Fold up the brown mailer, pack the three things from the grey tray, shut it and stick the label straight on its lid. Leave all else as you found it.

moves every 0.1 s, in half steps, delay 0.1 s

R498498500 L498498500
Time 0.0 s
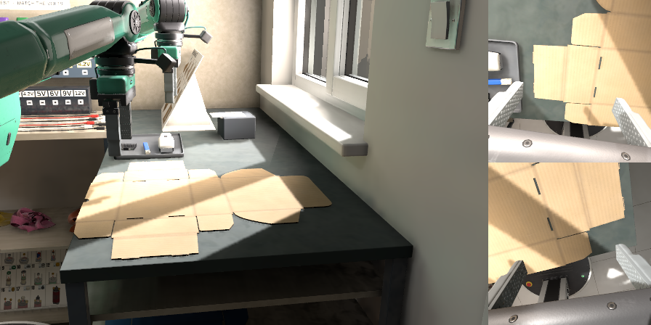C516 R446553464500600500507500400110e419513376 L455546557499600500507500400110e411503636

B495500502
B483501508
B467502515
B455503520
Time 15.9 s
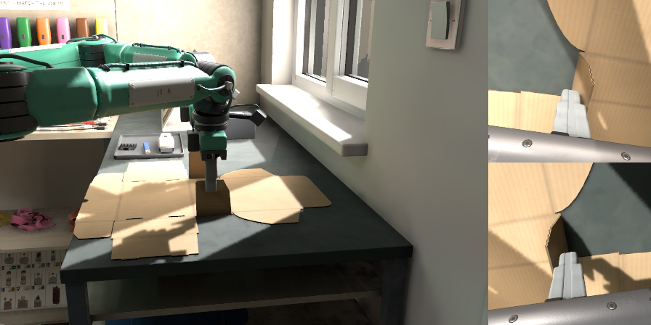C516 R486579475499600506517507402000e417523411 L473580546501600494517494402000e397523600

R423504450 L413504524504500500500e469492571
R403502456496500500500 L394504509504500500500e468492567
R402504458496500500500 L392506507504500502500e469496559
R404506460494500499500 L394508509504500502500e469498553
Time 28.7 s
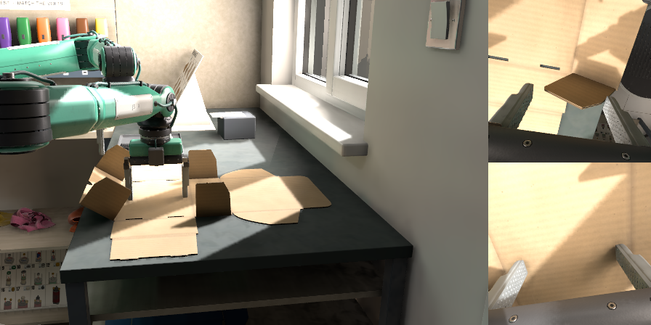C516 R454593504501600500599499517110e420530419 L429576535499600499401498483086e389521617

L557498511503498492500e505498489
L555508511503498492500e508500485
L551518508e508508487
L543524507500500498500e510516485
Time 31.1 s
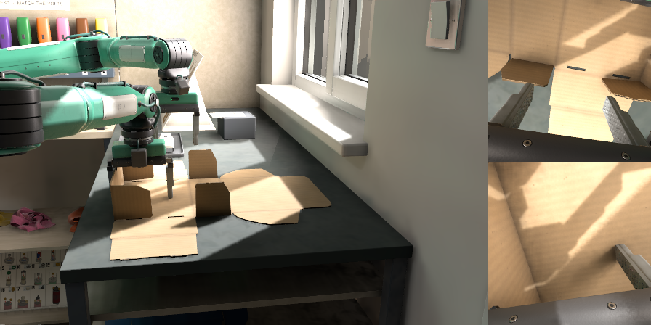C516 R446594503503600500599497517109e418529414 L462572541499600500402499483086e396521603

L559502511e514502453
hold
L504500500
hold
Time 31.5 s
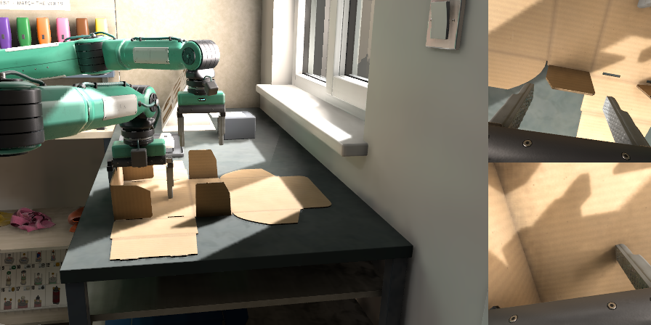C516 R446594503503600500599497517110e418529414 L475573543500600500402500483086e399522594

L502502500
hold
hold
L504502500
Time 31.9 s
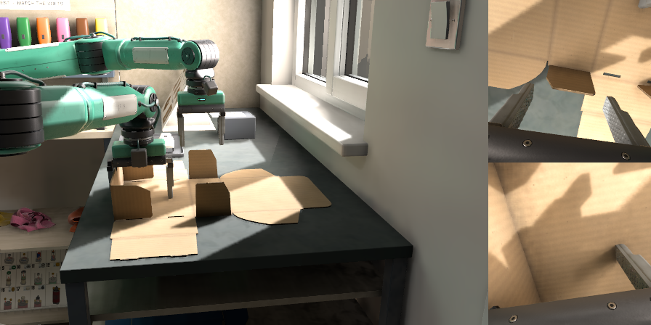C516 R446594503503600500599497517110e418529414 L475573543500600500402500483086e399522594

hold
L504504500
hold
hold
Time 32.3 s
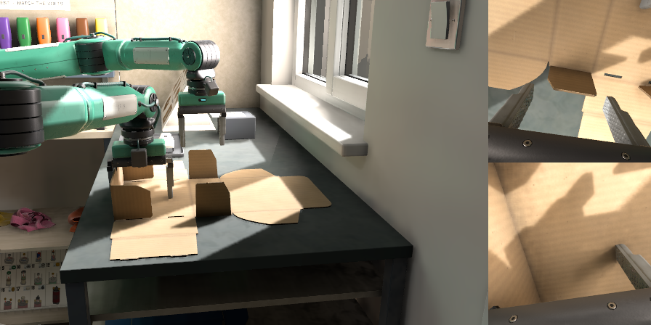C516 R446594503503600500599497517110e418529414 L476573543500600500402500483086e399522593

hold
L500524500
L498548500
L498560500
L496556500
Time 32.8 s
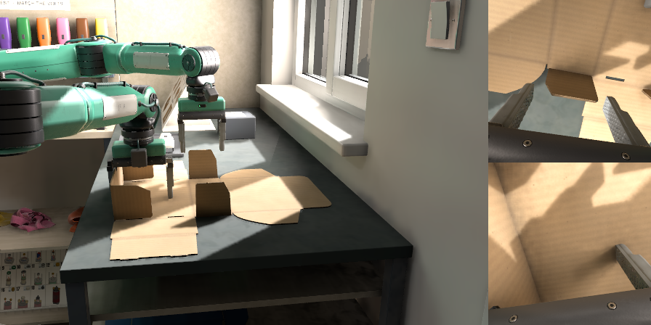C516 R446594503503600500599497517110e418529414 L476578543500600500402500483086e399525594

L490534499
L484512498
L488500499
L492496499
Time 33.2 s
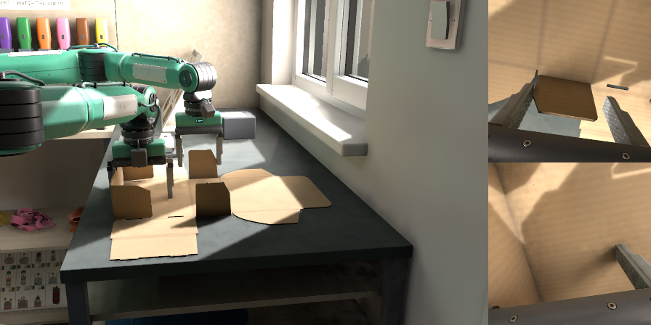C516 R446594503503600500599497517110e418529414 L473586542501600500402501483086e399529596

L486488496e497488506
L478478495e495482511
L470472494e492482517
L466472494
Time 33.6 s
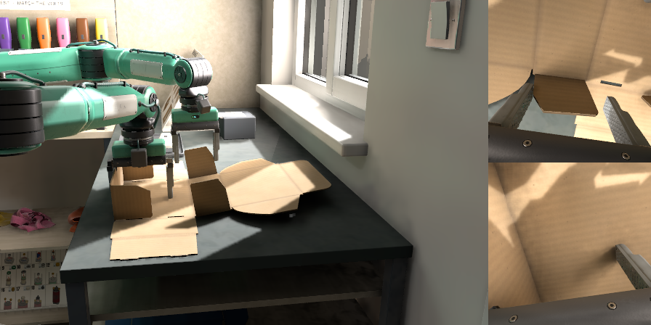C516 R446594503503600500599497517110e418529414 L471582542502600500402502482087e398526599

L459472493499500508500
L453474492499500512500
L449480492496502516500
L449486492496502520500
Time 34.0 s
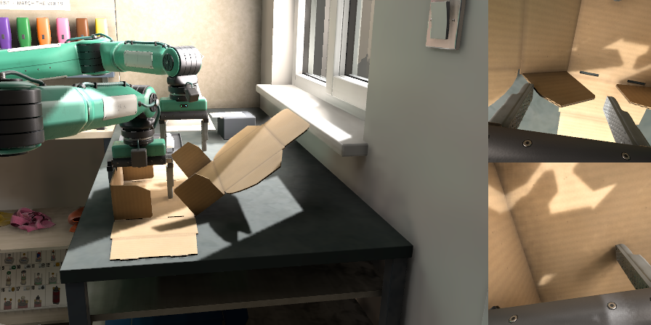C516 R446594503503600500599497517110e418529414 L463576541499600500402499482086e396523603

L449496490498500516500
L451506490499500510500e494500515
L455516492500500504500e491500521
L462524495500500498500
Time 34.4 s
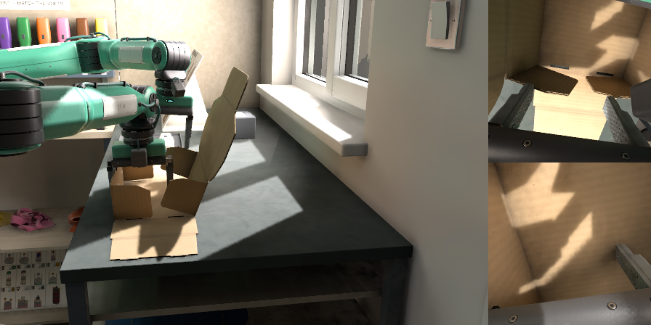C516 R446594503503600500599497517110e418529414 L453573539491600498402491483086e395522606

L474530497501500490500
L486534498504500486490
L496532500503500492500
L498532500502502500482
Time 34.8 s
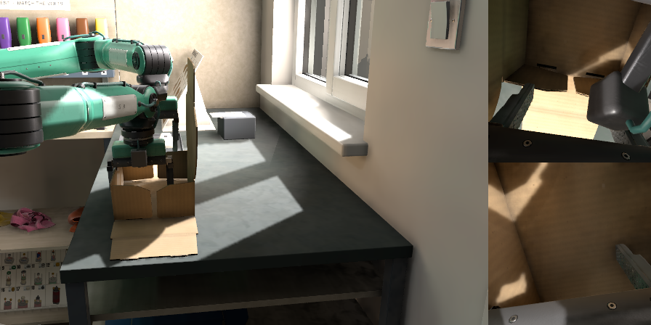C516 R446594503503600500599497517110e418529414 L447576538500600499402500482084e392522612

L498530500
L506530503
L506530503
hold
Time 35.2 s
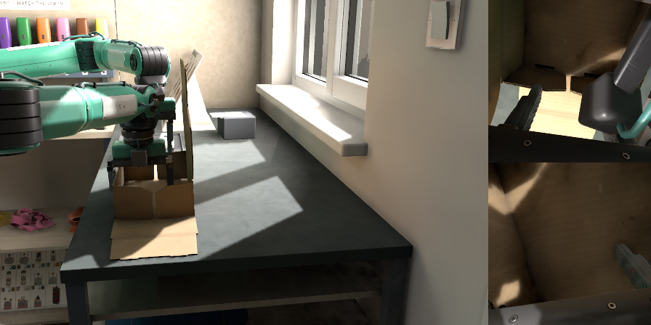C516 R446594503503600500599497517110e418529415 L446576538499600499401499483066e392522612

hold
R498490500
R498446500e498470500
R498404500e495450495
R496390498500502502460e494446499
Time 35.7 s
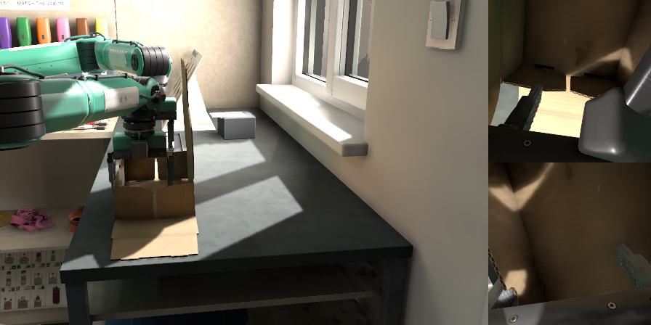C516 R446586503500600500599500517110e418527415 L447576538499600499401499483066e392522612

R500408486500508500460e491458491
R505428472500518500460e487466478
R510460455500528502460
R513486443500534502460
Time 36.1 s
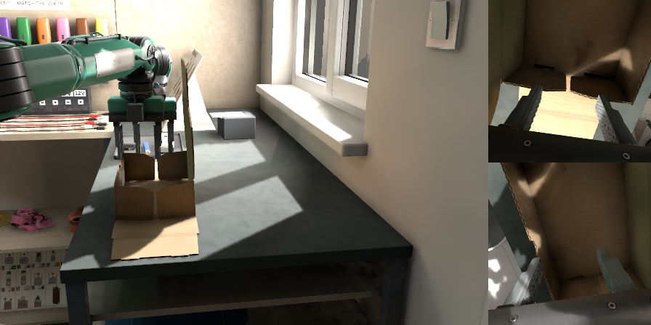C516 R446568498500600500600499507056e416517412 L447576538499600499401499483066e392522612

R513500439500536500460
R513502439500536500474
R513502439500536500500
R513502439498536500500e477500459
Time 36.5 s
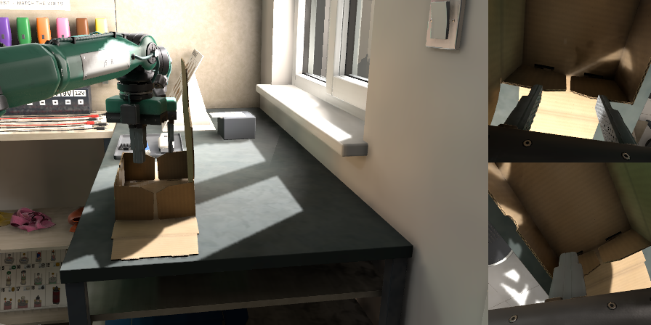C516 R449567484500600501598500480000e411517401 L447576538499600499401499483066e392522612

R513502441498536500500e477498461
R513504441500536500500e476500463
R513506441500536500500
R515506441500538500500
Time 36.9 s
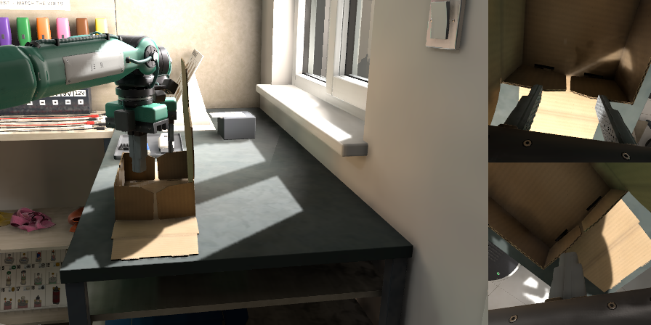C516 R452568471500600500589500454000e406517392 L447576538499600499401499483066e392522612

R517510444500538502500
R517514444500536502500
R519520446498536500500
R520526448498536500500
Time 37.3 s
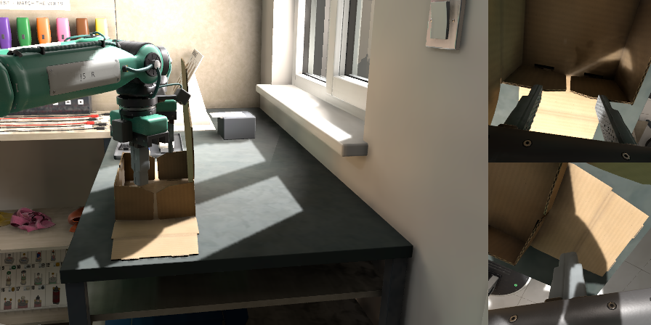C516 R456570458500600501572500431000e401519385 L447576538499600499401499483066e392522612

R520528450500536500500
R520528450500538500500e484510480
R520526450500536500500e484504482
R520528448500536500500
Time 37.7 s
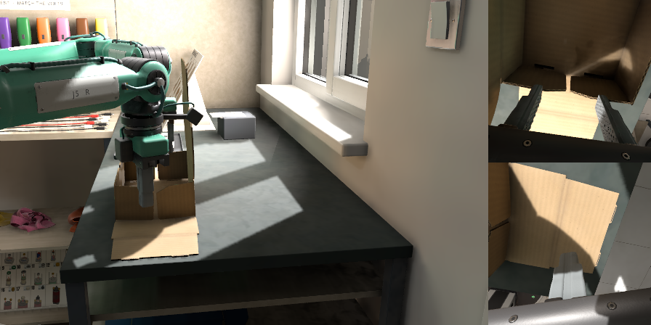C516 R460576446500600500549500413000e397522379 L447576537499600499401499483066e392522612

R520528450500536500500
R520534450498536500500
R517552458498530500500
R514568467500522500500
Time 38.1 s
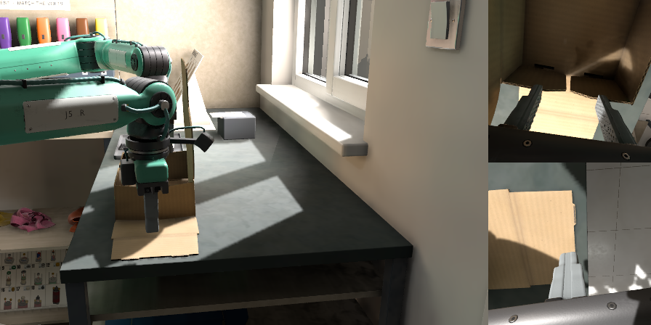C516 R464584435500600500524500403000e393525376 L447576537499600499401499483066e392522612

R506558483500512500500
R502534496
R498514514
R495504524
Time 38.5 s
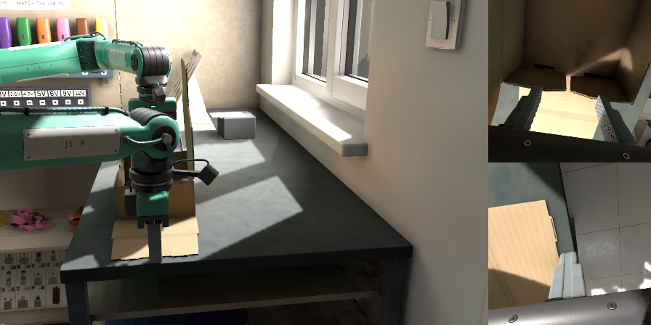C516 R466594432500600500517500401000e393529375 L447576537499600499401499483066e392522612

R498502520
hold
hold
R498494514
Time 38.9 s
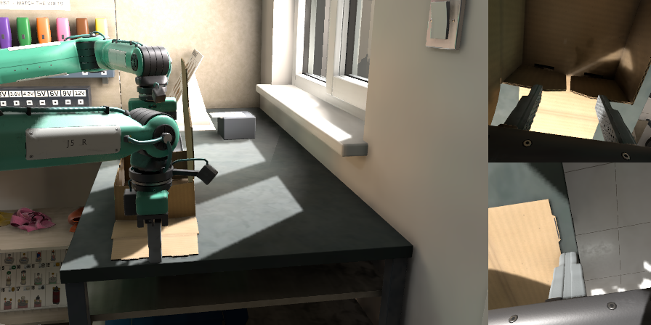C516 R465594432501600499516499401000e393529375 L447576537499600500401499483066e392522612

R501486512e503488504
R503476512e503486504
R500472514
R498470518
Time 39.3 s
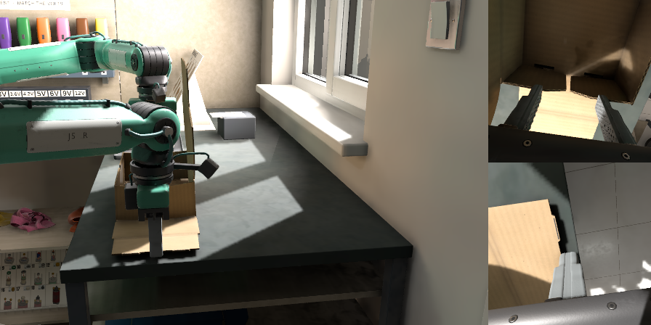C516 R466591433500600499516499401000e394527376 L447576538499600499402499483066e392522612

R498468520
R497466524
R497468526
R496472530
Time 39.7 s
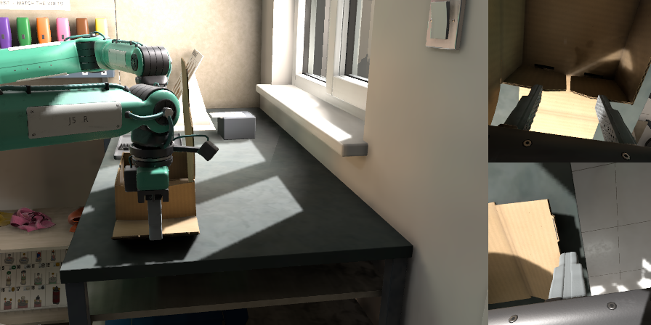C516 R465584435500600499516499401000e394525376 L447576538499600499402499483066e392522612

R497478526
R500504498
R506532470
R506554466
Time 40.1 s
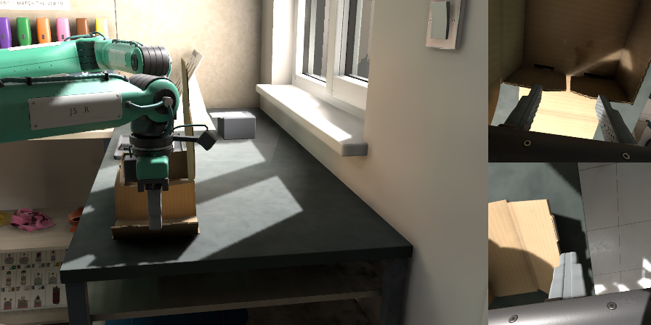C516 R465582436500600499517499401000e395525377 L447576538499600499402499483066e392522612

R505560478e495518493
R503546492e498510498
R500526504
R497510512
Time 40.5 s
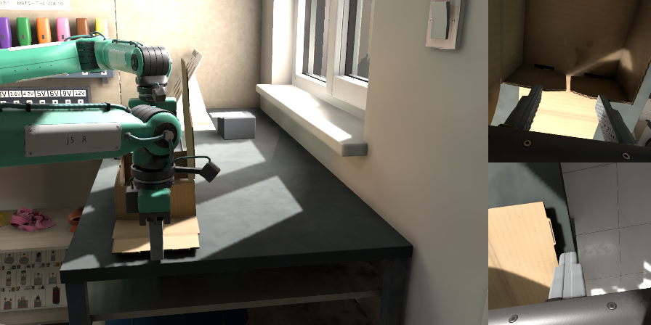C516 R466593432500600500517500401000e393528375 L447576538499600499402499483066e392522612

R498500514
R499484512
R499470512
R498464514502500500500
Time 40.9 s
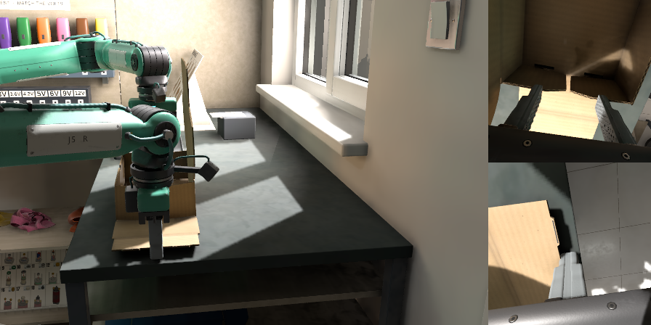C516 R466592433500600500517500401000e394528376 L447576538499600499402499483066e392522612

R498464516504500500500
R498466520508500501500
R497468526510500501500
R496474530516500504500
